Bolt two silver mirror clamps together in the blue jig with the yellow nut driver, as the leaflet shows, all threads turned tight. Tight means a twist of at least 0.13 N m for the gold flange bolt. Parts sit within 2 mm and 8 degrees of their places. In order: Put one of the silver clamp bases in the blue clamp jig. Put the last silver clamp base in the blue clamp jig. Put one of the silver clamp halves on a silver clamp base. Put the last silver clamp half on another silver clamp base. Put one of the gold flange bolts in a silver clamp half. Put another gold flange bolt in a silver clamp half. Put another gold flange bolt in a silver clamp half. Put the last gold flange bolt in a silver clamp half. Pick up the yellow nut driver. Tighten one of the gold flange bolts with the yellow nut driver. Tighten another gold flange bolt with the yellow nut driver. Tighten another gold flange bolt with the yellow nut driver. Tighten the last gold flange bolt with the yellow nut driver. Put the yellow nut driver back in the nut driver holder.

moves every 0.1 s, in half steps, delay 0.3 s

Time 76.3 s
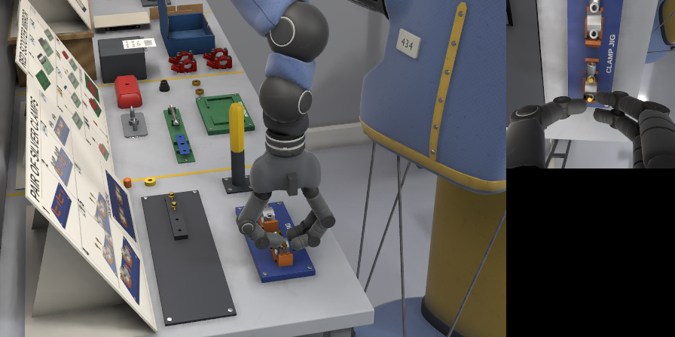C529 R509686527500600500598500522013t500482658i515517660m485517660e456550610

R430496560
R420496570e457502588
R417498573e462500591
R417498573e466502593
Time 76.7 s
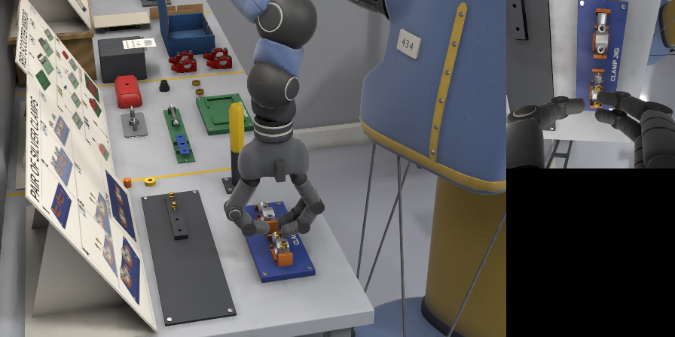C529 R503684532500600500598500522016t500480658i515519660m485518660e453548618

R418498574e468506595
R415496574e472506594
R417498573e475508592
R428502564e481510580
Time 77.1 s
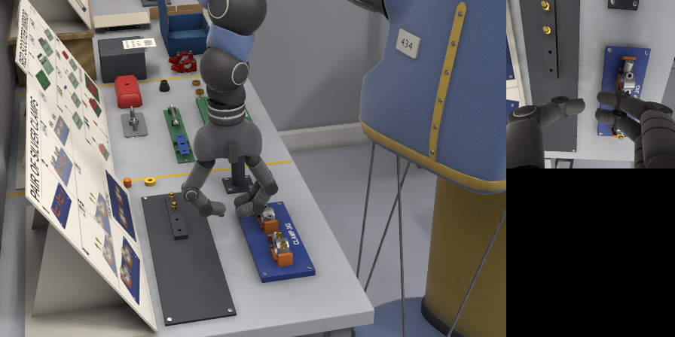C529 R482684550500600500597500522016t500480658i515519660m485518660e443549643

R442504552e485512565
R460508534e489512540
R480512517e490512517
R495516506e491512501
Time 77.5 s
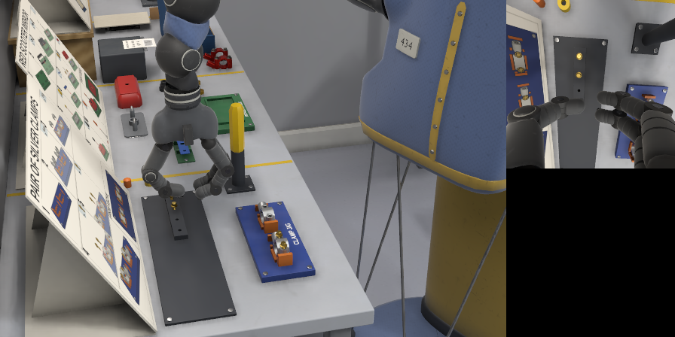C529 R464684564500600500597500522016t500480658i515519660m485518660e438550661

R500516500e492512496
R502510499e495510496
R503506500e496508501
R503502500498500501500
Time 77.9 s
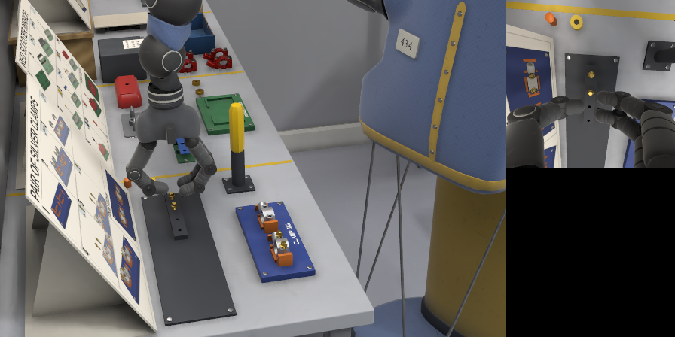C529 R460687568500600500598500522016t500480658i515519660m485518660e437552663

hold
hold
hold
hold
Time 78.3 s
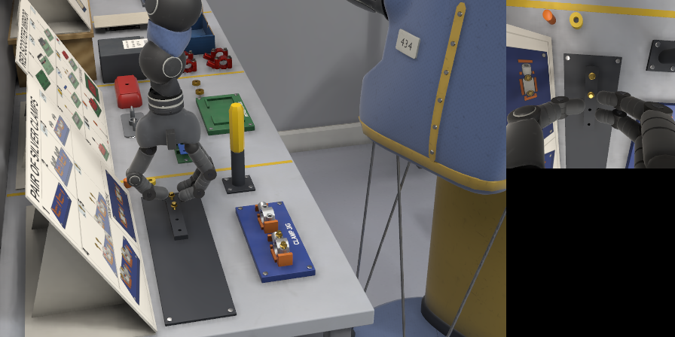C529 R460689568500600500598500522016t500480658i515519660m485518660e437553663

R504502499
R504508499
R504516499
R504522499
R504520499
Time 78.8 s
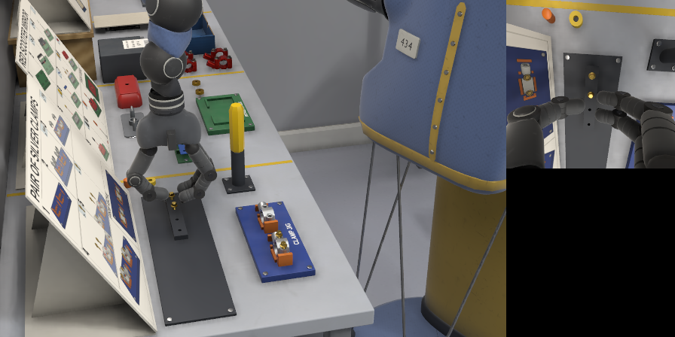C529 R460690568499600500598501522016t500480658i515519660m485518660e436554662

R502512499
R502504499
hold
R503498500502500499500t500505500i500496500m500497500
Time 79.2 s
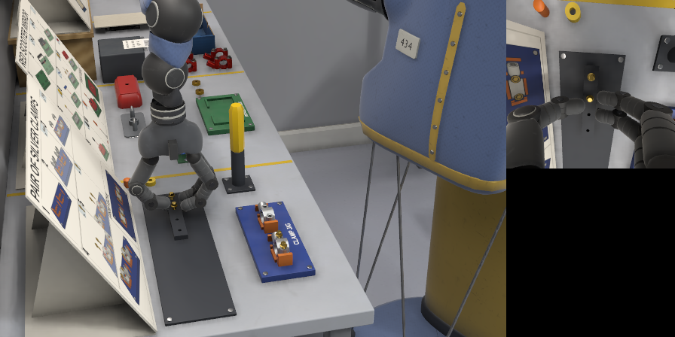C529 R460694567500600500597500522016t500480658i515519660m485518660e435556661

Rt500506500i500495500m500496500
Ri500495500
Rt500504500i500495500m500496500
Ri500495500m500496500
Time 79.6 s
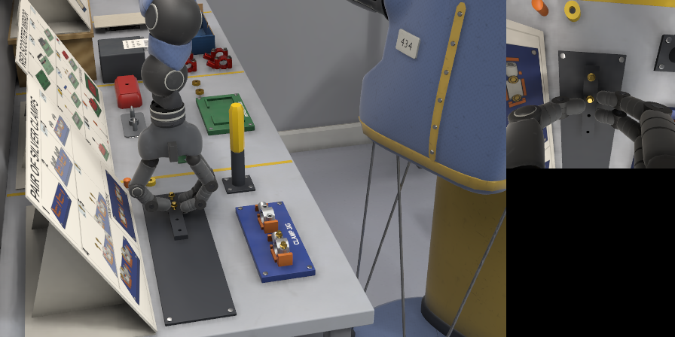C529 R460695567500600501597500522013t500482658i515517660m485517660e435557660

Rt500503501i500495500m500496501
Rt500503500i500495500m500496500
Rt500498500i500501500m500495500
Rt500500499i500499499m500500499
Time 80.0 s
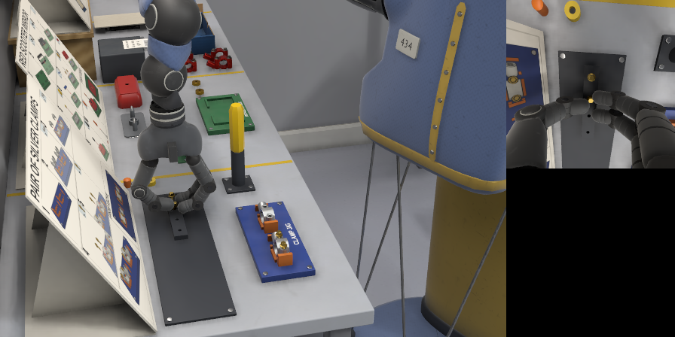C529 R460695567500600501597500522003t500487658i515511660m485512660e435557660

Rt500502498i500498498m500500499
hold
Ri500498499
Rt500501500i500498500
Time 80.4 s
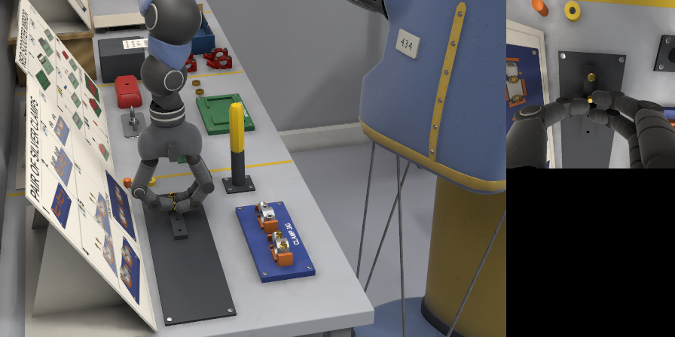C529 R460695567500600501597500522000t500487658i515510660m485509659e435557660

hold
hold
R503490500t500502500m500499500
R503478500i500498499
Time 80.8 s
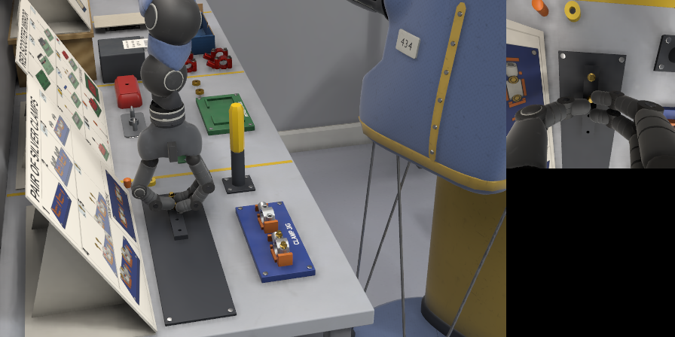C529 R460695567500600501598500522000t500488658i515510659m485509659e435557660

R504460499t500502499e509478513
R506446498i500497499m500499500e513470515
R510442497t500502499e515470514
R521448495500500500500e513474508
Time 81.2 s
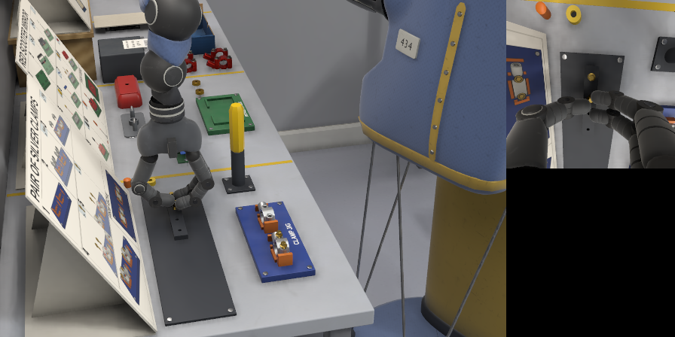C529 R460692568500600501598500522000t500489658i515509660m485509659e435556661

R548462488e512480489
R579480483e511486467
R604492477e512488449
R617496474e516488437
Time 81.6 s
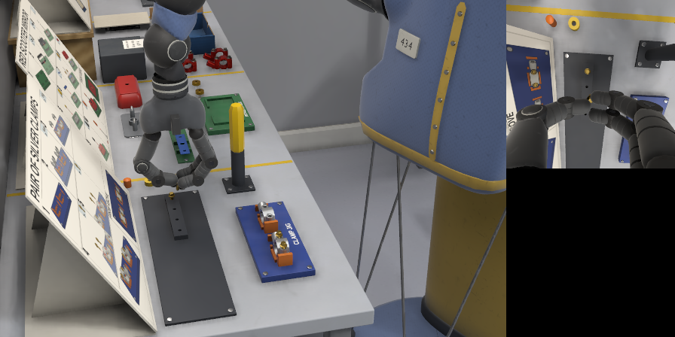C529 R465680567500600500598500522000t500489658i515509660m485508659e440548663

R620496475500502500500e518490433
R611498476e519494434
R586502482e512498449
R556506489
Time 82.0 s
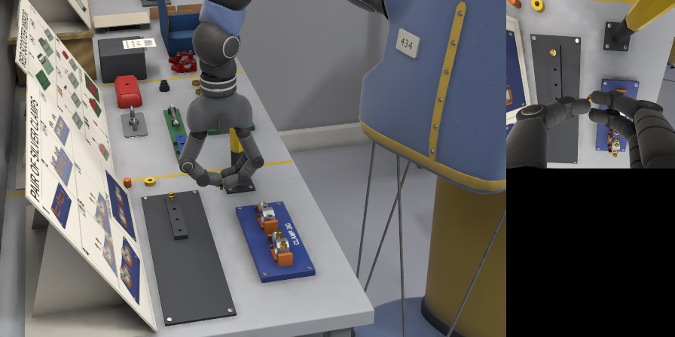C529 R488679562499600500598501522000t500489658i515509660m485508659e444544649

R528508494
R510510497
R504506499
hold
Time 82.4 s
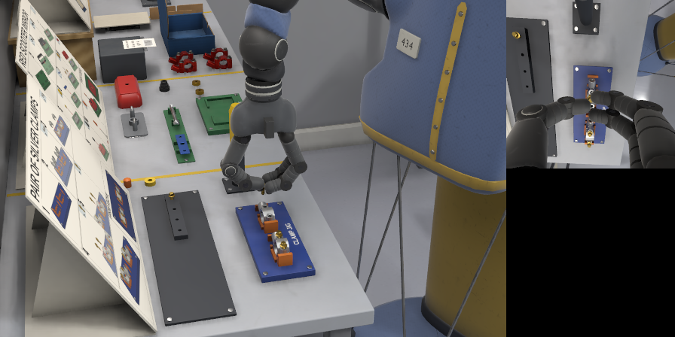C529 R501681559499600500598501521000t500489658i515509660m485508659e447543639

hold
hold
hold
hold
hold
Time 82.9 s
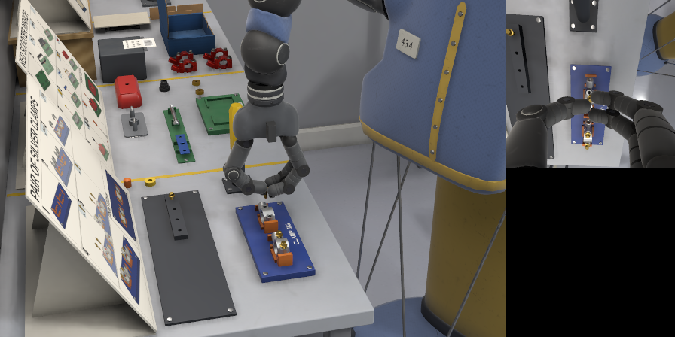C529 R501682559500600500598500521000t500489658i515509660m485508659e447544639

R502506499
R499514498
R499516498
R502514499
R503512500
R503512500
R502508499
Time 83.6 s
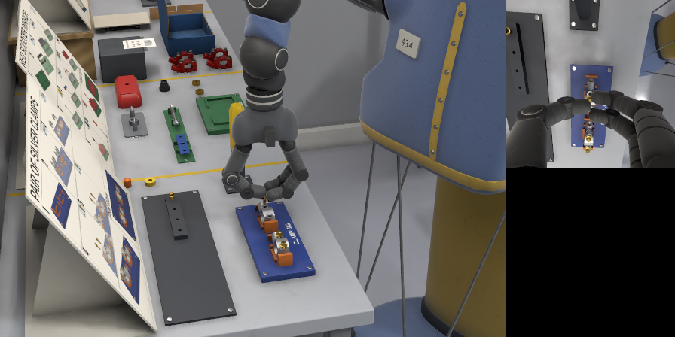C529 R501684559500600500598500521000t500489658i515509660m485508659e446546638

R503504498
Rt500501500i500499500
R503500500t500499500i500501500m500501500
Rt500497500i500502500m500503500
